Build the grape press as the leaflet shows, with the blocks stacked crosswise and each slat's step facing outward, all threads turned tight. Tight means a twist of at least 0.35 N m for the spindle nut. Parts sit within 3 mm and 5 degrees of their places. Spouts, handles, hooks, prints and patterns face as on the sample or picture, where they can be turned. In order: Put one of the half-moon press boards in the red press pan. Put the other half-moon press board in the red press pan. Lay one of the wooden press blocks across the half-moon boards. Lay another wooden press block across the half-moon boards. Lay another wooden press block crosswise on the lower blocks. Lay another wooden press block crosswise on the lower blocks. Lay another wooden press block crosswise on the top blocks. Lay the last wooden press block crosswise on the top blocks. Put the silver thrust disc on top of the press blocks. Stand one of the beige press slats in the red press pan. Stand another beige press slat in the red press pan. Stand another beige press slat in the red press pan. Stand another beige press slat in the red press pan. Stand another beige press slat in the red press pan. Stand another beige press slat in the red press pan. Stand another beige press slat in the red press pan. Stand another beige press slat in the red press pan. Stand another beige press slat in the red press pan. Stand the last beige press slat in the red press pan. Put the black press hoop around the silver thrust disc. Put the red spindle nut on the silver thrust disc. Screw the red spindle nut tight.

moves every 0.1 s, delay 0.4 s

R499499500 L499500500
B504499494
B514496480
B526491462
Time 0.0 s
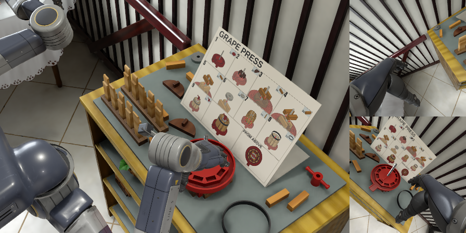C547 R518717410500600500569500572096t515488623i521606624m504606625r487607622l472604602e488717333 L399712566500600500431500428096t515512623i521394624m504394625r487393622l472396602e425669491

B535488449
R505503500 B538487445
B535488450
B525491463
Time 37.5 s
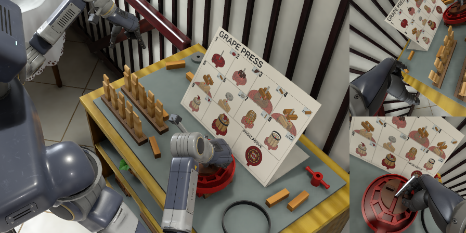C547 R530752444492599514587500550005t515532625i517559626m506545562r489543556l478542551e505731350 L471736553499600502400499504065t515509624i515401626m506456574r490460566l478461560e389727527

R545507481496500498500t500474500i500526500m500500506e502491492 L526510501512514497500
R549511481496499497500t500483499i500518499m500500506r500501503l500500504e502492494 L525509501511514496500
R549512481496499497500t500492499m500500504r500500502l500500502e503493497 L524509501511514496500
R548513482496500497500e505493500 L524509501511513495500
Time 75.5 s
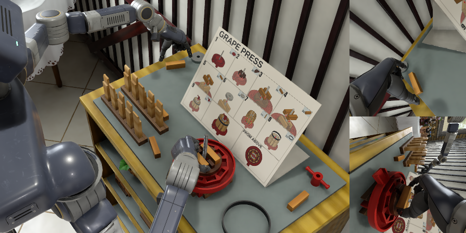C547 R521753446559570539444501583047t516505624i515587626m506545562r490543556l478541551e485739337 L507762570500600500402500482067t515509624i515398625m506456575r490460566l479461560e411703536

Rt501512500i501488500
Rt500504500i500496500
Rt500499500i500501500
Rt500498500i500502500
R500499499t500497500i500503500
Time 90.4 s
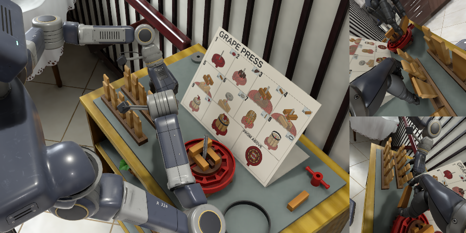C547 R496737467500600500508500600045t515507624i515589625m506545563r490543556l478542551e518721375 L494763511500600500447500585066t515509624i515399625m506457574r490460566l479461560e406707536

R532480476499518500500
R533481476499518500500e504486484
R534483476500518500500e502487482
R534488475500517499500
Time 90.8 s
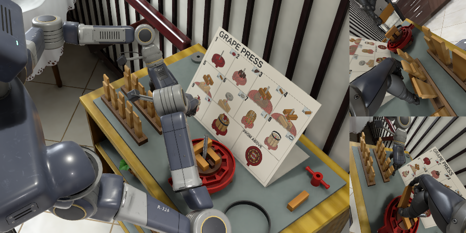C547 R509726458500600501535499594045t515507624i515589625m506545563r490543556l478542550e520716369 L494763510500600500447500585066t515509624i515399625m506457574r490460566l479461560e406707536

R530499478500515499500
R524511482499514500500
R514526489499515500500
R505538495500515499500
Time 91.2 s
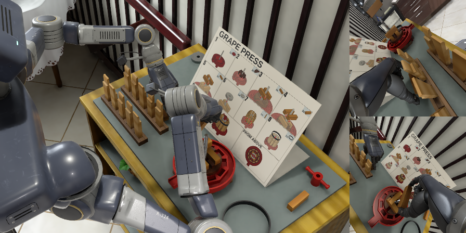C547 R524719447500600500559500581045t515507624i515589625m506545563r490543556l478542550e520711361 L494762510500600500447500585066t515509624i515399625m506457574r490460566l479461560e406707536

R499540500500513499500e488522497
R497536503500511500500e491517500
R496527504500508500500
R495519504
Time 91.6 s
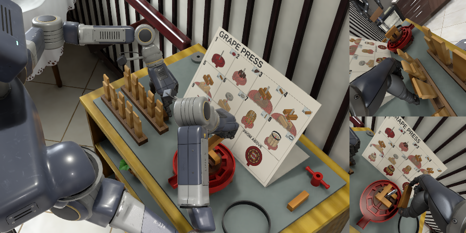C547 R531727442500600500573500568045t515507624i515589625m506545563r490543556l478542550e518715357 L494763510500600500447500585066t515509624i515399625m506457574r490460566l479461560e406707536

R496509503500501499500
hold
R499500500
hold
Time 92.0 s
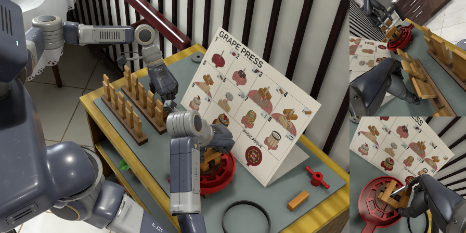C547 R530742443500600500583500556045t515507624i515589625m506545563r490543556l478542550e513725357 L494763510500600500447500585066t515509624i515399625m506457574r490460566l479461560e406707536

R499500500
R497504501500499501500
R496508503500498501500
R496509502
R498507501
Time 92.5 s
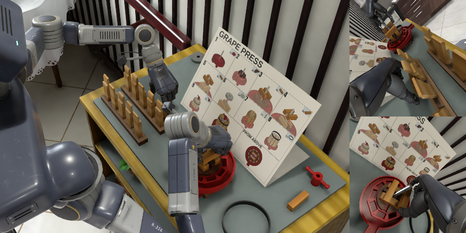C547 R530743444500600500583500556045t515507624i515589625m506545563r490543556l478542550e512725358 L494763510500600500447500585066t515509624i515399625m506457574r490460566l479461560e406707536

hold
R499501499
hold
hold
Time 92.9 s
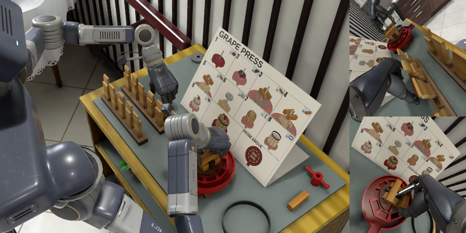C547 R529747445499600500582501558045t515507624i515589625m506545563r490543556l478542550e511727358 L494763510500600500447500585066t515509624i515399625m506457574r490460566l479461560e406707536

Rt500512500i501488500
Rt500504500i500496500
Rt500499500i500501500
Rt500498500i500502500
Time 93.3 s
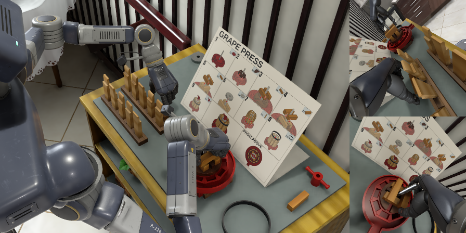C547 R529747445500600500582500558046t515506624i515590625m506545563r490543556l478542550e511727357 L494763510500600500447500585066t515509624i515399625m506457574r490460566l479461560e406707536

Rt500497500i500503500
Rt500496500i500504500
Rt500490500i500508500m500499505r500498504l501498504
Ri500506500m500498507r500499503l500499503
Rm500499508r500498506l501498505
Rm500500506r500500504l500499503
Rm500501504r500500504
Rr500500502l500500502
